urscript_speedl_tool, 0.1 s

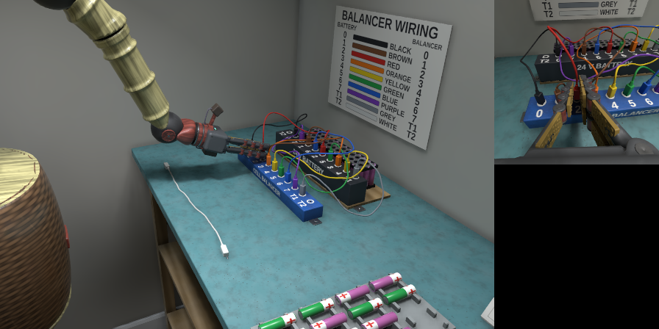R 36 505 1088, 88 36 31, 34 -2 -94, 10. Base. Camera 576, 0 45 89, 100 0 0

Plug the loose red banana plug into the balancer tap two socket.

speedl(in_tool([-0.022, 0.000, 0.007, 0.00, 0.00, 0.00]), a=5)
rq_move(254)
set_base([0.000, 0.000, 0.00])
